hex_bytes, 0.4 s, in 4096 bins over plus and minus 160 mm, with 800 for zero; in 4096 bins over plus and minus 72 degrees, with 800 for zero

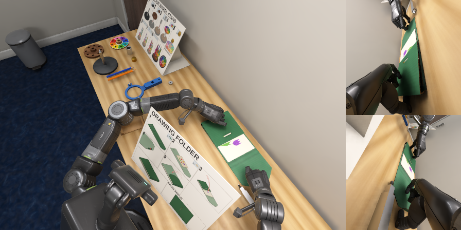R 330 884 240, 42 88 21, -27 -10 96, 29, tips 15 17 107, 16 78 108, 6 43 74, -10 40 66, -21 39 60. L 206 878 541, 46 84 27, -75 21 63, 30, tips 16 -16 107, 16 -78 107, 6 -44 75, -10 -40 66, -21 -39 60. Base. Camera 885, -2 84 55, 100 2 0

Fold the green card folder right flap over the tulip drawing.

8248867FE800800800B15800800800800800800800800800800800800800800800800800800800800800B44800800800800800800800800800800800800800800800800800800
